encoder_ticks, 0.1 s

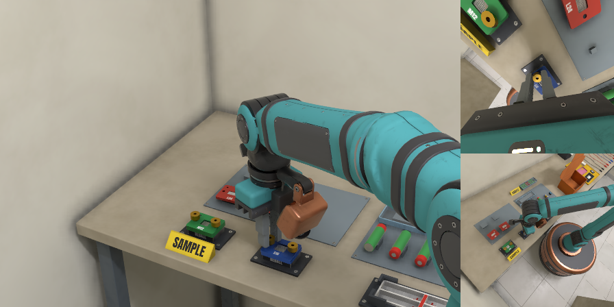R joints -7 -4 114 0 69 164, 597 62 43, 0 0 -100, 38 -93 0, 17. Camera -350 348 806, 83 -20 -51, -25 -97 -4
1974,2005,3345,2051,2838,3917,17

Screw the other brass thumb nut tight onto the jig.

1973,2005,3343,2050,2841,3895,9
